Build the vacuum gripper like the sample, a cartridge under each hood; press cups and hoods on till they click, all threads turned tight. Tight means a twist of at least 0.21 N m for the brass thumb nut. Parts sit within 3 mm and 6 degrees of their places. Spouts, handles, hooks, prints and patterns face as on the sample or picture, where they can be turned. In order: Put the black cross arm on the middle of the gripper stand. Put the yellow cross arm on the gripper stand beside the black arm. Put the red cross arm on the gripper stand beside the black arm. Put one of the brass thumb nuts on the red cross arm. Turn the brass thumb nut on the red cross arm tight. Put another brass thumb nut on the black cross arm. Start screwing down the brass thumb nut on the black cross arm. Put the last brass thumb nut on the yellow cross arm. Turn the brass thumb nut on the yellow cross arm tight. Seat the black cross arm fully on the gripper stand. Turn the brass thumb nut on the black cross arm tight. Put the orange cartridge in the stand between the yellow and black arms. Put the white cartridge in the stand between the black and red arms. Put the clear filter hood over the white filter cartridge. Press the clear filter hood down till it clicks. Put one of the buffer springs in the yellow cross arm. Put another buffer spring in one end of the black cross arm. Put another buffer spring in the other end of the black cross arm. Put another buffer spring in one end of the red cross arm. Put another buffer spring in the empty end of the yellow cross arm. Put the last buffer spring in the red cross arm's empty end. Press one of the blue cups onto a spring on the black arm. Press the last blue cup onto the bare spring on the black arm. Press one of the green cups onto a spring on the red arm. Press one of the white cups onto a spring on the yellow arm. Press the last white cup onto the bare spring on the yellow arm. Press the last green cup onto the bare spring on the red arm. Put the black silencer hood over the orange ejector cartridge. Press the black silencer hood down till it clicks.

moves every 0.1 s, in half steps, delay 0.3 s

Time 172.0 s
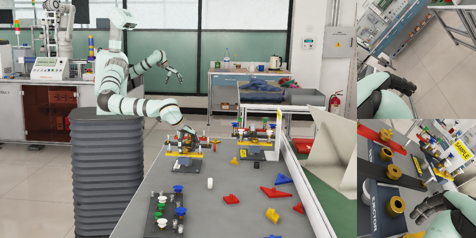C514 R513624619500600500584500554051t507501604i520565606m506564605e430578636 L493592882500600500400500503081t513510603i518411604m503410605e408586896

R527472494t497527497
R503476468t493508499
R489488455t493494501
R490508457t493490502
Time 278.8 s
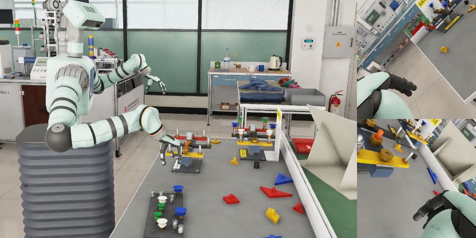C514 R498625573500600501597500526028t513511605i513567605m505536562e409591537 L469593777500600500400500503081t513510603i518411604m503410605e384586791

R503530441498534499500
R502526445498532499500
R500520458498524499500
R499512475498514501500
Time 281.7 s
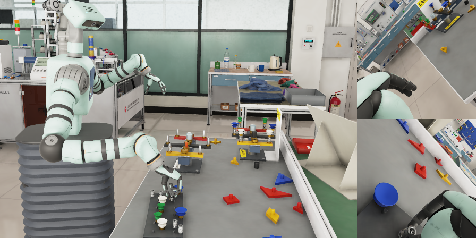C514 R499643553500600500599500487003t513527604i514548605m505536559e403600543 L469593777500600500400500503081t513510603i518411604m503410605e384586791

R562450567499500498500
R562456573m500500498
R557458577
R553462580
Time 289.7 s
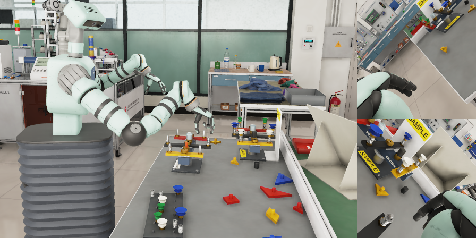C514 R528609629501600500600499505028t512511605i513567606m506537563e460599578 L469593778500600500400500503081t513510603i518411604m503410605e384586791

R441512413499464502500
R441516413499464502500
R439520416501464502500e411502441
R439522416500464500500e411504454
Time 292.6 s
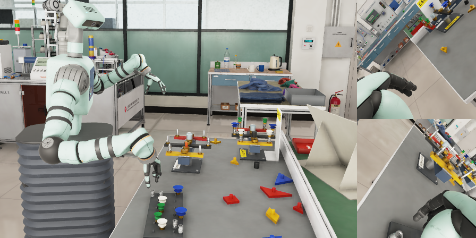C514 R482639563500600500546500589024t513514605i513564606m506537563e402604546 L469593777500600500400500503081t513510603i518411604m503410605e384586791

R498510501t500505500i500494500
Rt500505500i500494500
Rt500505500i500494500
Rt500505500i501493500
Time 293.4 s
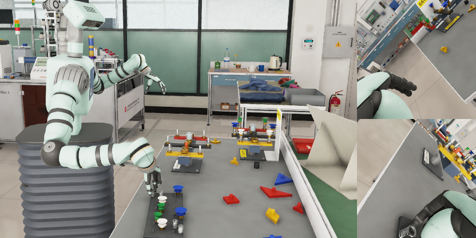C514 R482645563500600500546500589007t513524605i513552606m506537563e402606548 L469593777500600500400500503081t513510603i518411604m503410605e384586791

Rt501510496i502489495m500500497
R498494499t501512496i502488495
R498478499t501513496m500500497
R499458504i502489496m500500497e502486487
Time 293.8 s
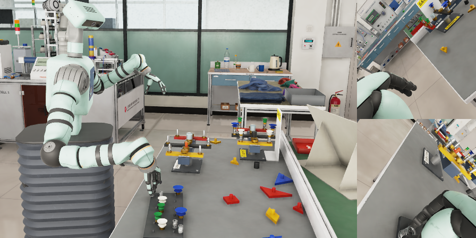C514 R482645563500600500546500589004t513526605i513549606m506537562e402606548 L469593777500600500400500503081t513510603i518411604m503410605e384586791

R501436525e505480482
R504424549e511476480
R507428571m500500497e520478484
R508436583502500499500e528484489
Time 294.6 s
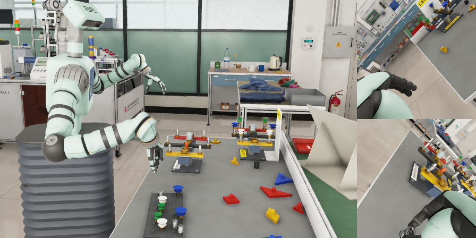C514 R484624580500600500546500589003t512526604i514548605m506537555e408599543 L469593777500600500400500503081t513510603i518411604m503410605e384586791

R510460597m500501498e570494517
R511462599e576496523
R512466601504500499500e581498532
R512468601e581500540
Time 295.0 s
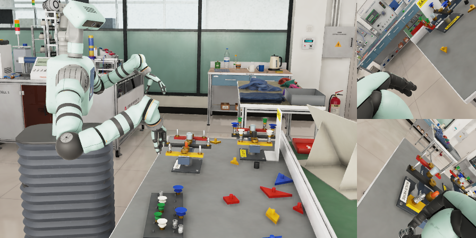C514 R486615602501600500546499589004t512526605i514548605m506537554e422597544 L469593777500600500400500503081t513510603i518411604m503410605e384586791

R512472601e582502550
R512478603e581504561
R512490601504500499500e571512569
R511500593t503512496e554516569
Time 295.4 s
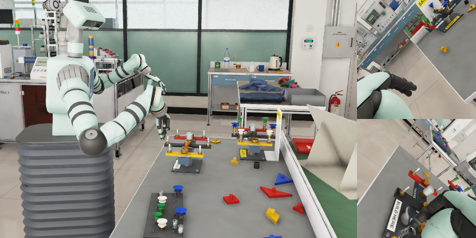C514 R489608624501600501546499589004t512526605i514548605m506538552e440597553 L469593777500600500400500503081t513510603i518411604m503410605e384586791

R507512565e529520554
R503518532501500498500
R499512511
hold
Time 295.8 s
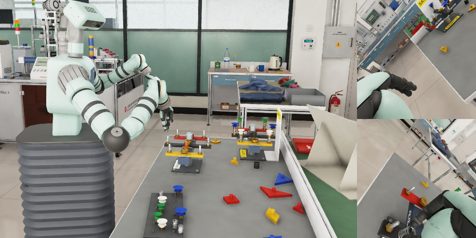C514 R492608644501600502546498589004t513526605i514548605m506538552e452599566 L469593778500600500400500503081t513510603i518411604m503410605e384586791

hold
R500498500
hold
R502500499499500502500
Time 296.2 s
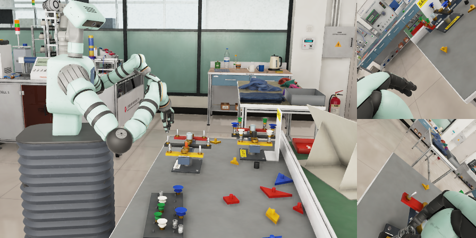C514 R492610647502600503547497588004t514527604i514548605m506538552e452601568 L469593778500600500400500503081t513510603i518411604m503410605e384586791

R504502501495500504500
R502504501493500504500
R500506500495500504500
R499508498
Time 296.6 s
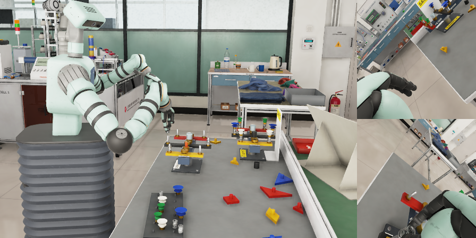C514 R492611647500600502547498588004t514527604i514548605m506538552e453600568 L469593778500600500400500503081t513510603i518411604m503410605e384586791

R498508499
R498508499500500500500
R499508498
R499508498
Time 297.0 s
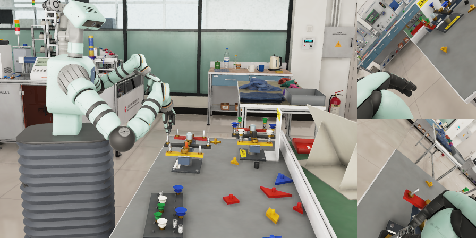C514 R493613648498600498546502589004t514527604i514548605m506538552e454600569 L469593778500600500400500503081t513510603i518411604m503410605e384586791

R498508499
R498508499
R499508498
R499508498
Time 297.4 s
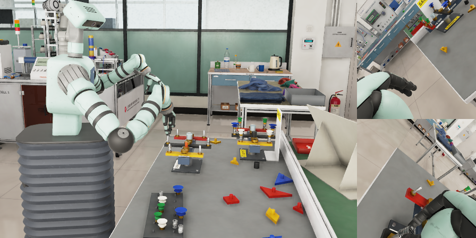C514 R493615648498600498546502589004t514526604i514548605m506538552e453601569 L469593778500600500400500503081t513510603i518411604m503410605e384586791

R500508500
R498508501
R498510499
R499510498
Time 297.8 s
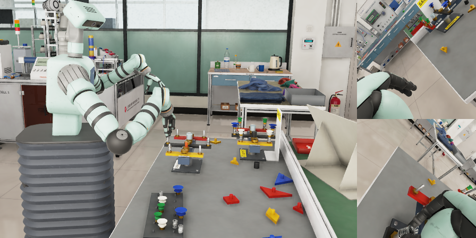C514 R493617647498600498546502589004t514526605i514548605m506538552e451603569 L469593778500600500400500503081t513510603i518411604m503410605e384586791

R499508498
R498506501
R498504501
R499502498
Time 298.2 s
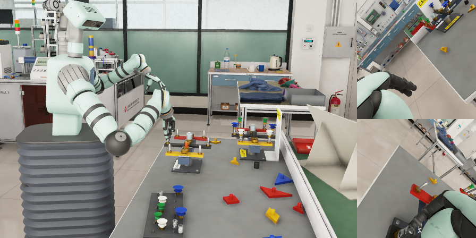C514 R493620648498600498547502588004t514526605i514547605m506538552e450604569 L469593778500600500400500503081t513510603i518411604m503410605e384586791

hold
hold
Rt500510498i500493498
Rt500503499i500497499
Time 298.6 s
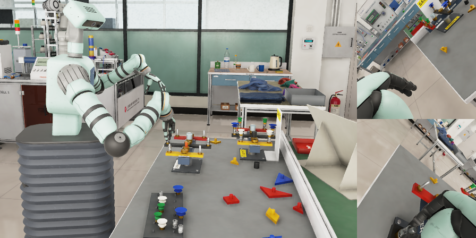C514 R493621648498600498546502589004t514526605i514547605m506538552e449605569 L469593778500600500400500503081t513510603i518411604m503410605e384586791

Rt500499500i500501500
Rt500499500
Rt500498500i500502500
Rt500498500i500503500
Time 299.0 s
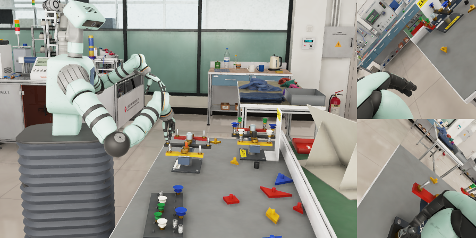C514 R493621648498600498546502589006t514525605i514548605m506538552e449605569 L469593778500600500400500503081t513510603i518411604m503410605e384586791

Rt500495500i500508500m500500501
Rt499490500i499513500m500500502
Rt499488500i499516500m500499506
Rt499492500m500500505
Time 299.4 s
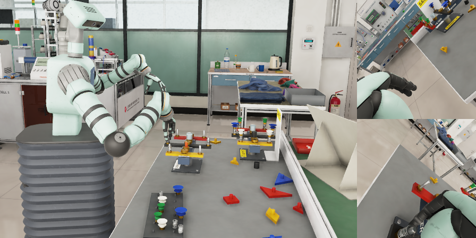C514 R493621648498600498546502589010t514522605i514551605m506538552e449605569 L469593778500600500400500503081t513510603i518411604m503410605e384586791

Rm500500505
Rm499500505
hold
Rm500499503
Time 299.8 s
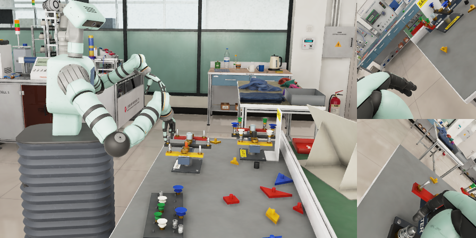C514 R493621648498600498546502589028t513512605i513567605m506538558e449605569 L469593778500600500400500503081t513510603i518411604m503410605e384586791

hold
hold
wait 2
R498494499e500504506
R498478499
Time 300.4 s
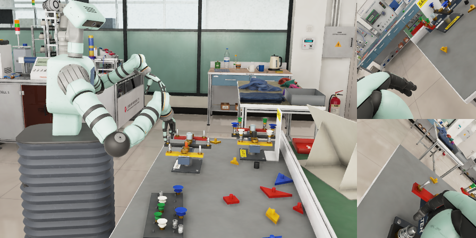C514 R493621648498600498546502589028t513511605i513567605m506536562e449605569 L469593778500600500400500503081t513510603i518411604m503410605e384586791

R496460493
R481452470
R462456444
R453478420e448484430
R454502403e419496426
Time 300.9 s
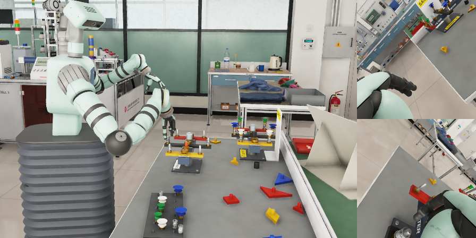C514 R492616646498600498547502589028t513511605i513567605m506536562e451601566 L469593778500600500400500503081t513510603i518411604m503410605e384586791

R461518397e403498429
R469524397500500500500e398496439
R477528396e398496451
R485530396e406496466
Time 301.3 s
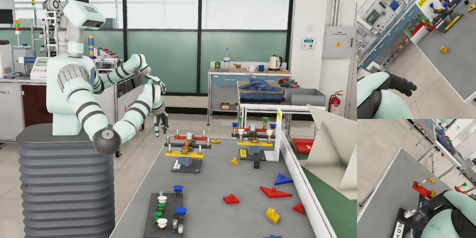C514 R483613629499600499547502588028t513511605i513567605m506536562e435599551 L469593777500600500400500503081t513510603i518411604m503410605e384586791

R492532396e416496477
R497534394500498500500e429498486
R504534394e445500491
R511534397e461500495
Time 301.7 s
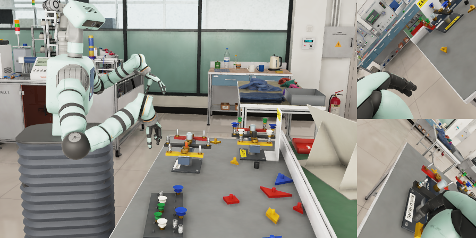C514 R479619606499600500547501589028t513511605i513567605m506536562e414598543 L469593777500600500400500503081t513510603i518411604m503410605e384586791

R519534396e477500499
R523534397498500499500e492502500
R527532402e507502502
R530528412499502498500
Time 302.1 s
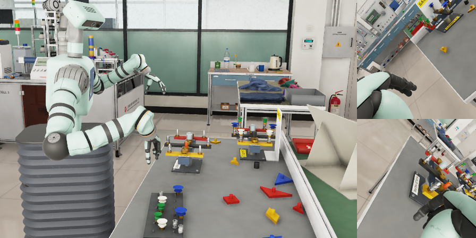C514 R481627584499600500546500589028t513511605i513567605m506536562e405598542 L469593777500600500400500503081t513510603i518411604m503410605e384586791

R526520434
R518514457
R508506479
hold
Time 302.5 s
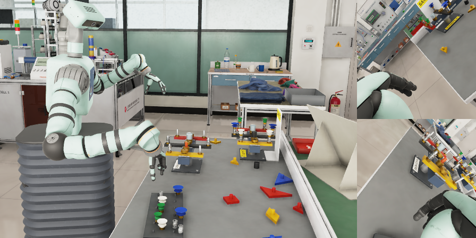C514 R487634564500600501546499589028t513511605i513567605m506536562e408598542 L469593777500600500400500503081t513510603i518411604m503410605e384586791

R498496499
hold
R498500499t500503500i500497500
R498512501t500505500i500495500
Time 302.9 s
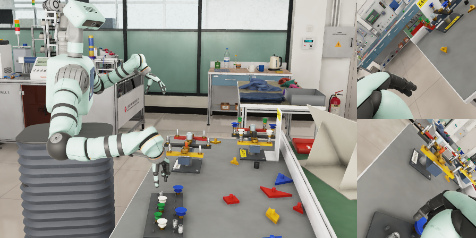C514 R489635560500600500546500589028t513511605i513567605m506536562e409598542 L469593777500600500400500503081t513510603i518411604m503410605e384586791

R498524501i500495500
R498530499t500505500i500495500
R496530499t500505500i500494500
R496526501t500505500
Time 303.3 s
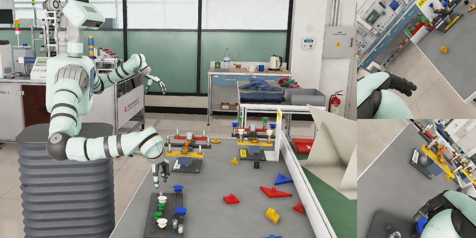C514 R489637560500600500546500589025t513513605i513565605m506536562e409599543 L469593777500600500400500503081t513510603i518411604m503410605e384586791

R498522501t500506500i500494500
Rt500506500i500494500
R498500501t500506500i500494500
R498498501t499506500i500494500
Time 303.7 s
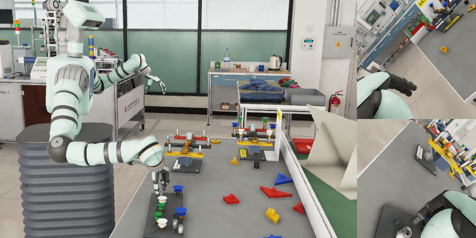C514 R489644560500600500546500589016t513519605i513558606m506536562e409603545 L469593777500600500400500503081t513510603i518411604m503410605e384586791

Rt500506500i501494500
Rt500506500i501494500
Rt500503499i500497499
Rt501507498i501494498m500500499
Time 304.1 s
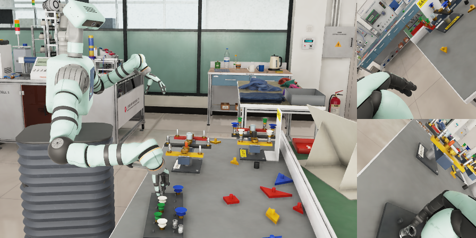C514 R489645560500600500546500589006t513526605i513552606m506536562e409603546 L469593777500600500400500503081t513510603i518411604m503410605e384586791

Rt501511496i502490496m500500497
Rt501513496i502488496
R498494499t501512496m500500497
R498478501t501512496i502488496m500500497
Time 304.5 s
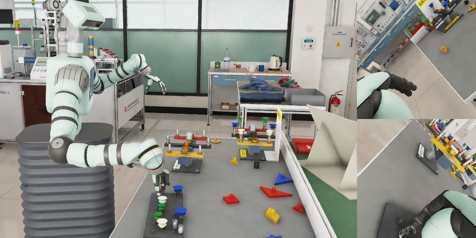C514 R489645560500600500546500589003t513527605i513550606m506536562e409603546 L469593777500600500400500503081t513510603i518411604m503410605e384586791

R497458505
R489442526m500500497e492482486
R481432554e487484485
R478438573e488486487
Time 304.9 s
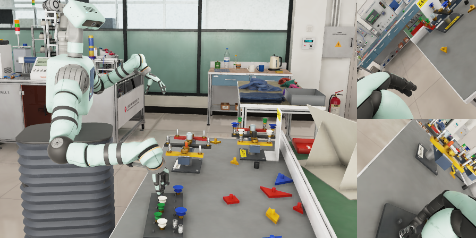C514 R489642560500600500546500589002t513529605i514550606m506537558e409601544 L469593777500600500400500503081t513510603i518411604m503410605e384586791

R478448586m500500498e496490493
R480454594e505494496
R483460597e516496499
R488462598504498499500m500501498e530498502
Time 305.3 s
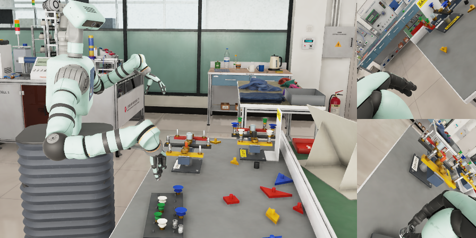C514 R485629572500600499547500588002t513529605i515550606m506537556e406598541 L469593777500600500400500503081t513510603i518411604m503410605e384586791

R492462598e542500506
R496466599e555502510
R499466601e565502516
R503468601504500499500e576504525
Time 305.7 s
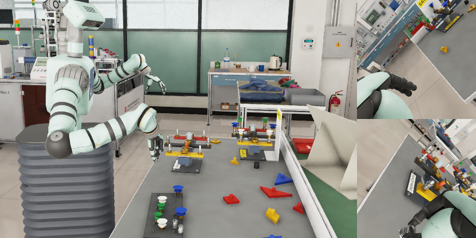C514 R483622591501600500546500589002t513529605i515550606m506537554e410597541 L469593777500600500400500503081t513510603i518411604m503410605e384586791

R508470602t503511497e583506533
R512472601e589506544
R513472600e590506556
R518474601e589506567
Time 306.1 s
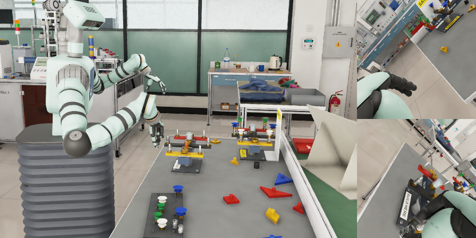C514 R483615616501600500546499589003t513529605i515550606m506538553e429597546 L469593777500600500400500503081t513510603i518411604m503410605e384586791

R522476602504500499500e585504575
R526478601e577502581
R530482600e570500587
R534486598e561498592
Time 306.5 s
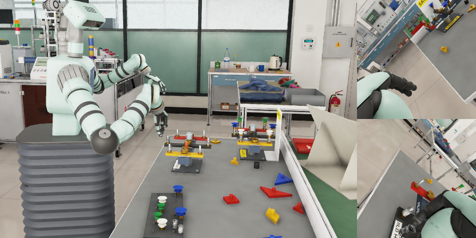C514 R487609638501600501546499589003t514528605i515550606m506538553e449598560 L469593777500600500400500503081t513510603i518411604m503410605e384586791

R539490595e551498593
R542496592
R539506582
R527514556503500497500
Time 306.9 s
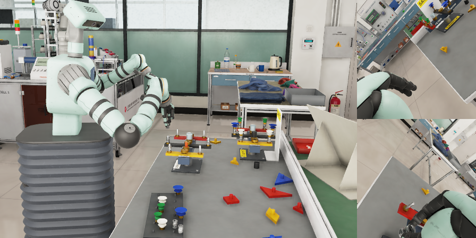C514 R494607660501600502546498589003t514528605i515550606m506538553e463597580 L469593778500600500400500503081t513510603i518411604m503410605e384586791

R515518529
R507512508
hold
R498498499
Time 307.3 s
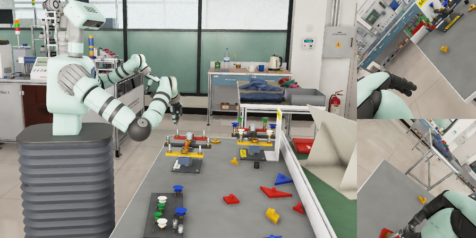C514 R502609675501600503546497589003t514528605i515550606m506538553e466597592 L469593778500600500400500503081t513510603i518411604m503410605e384586791

hold
R499498498
R501500498499500502500
R501504498
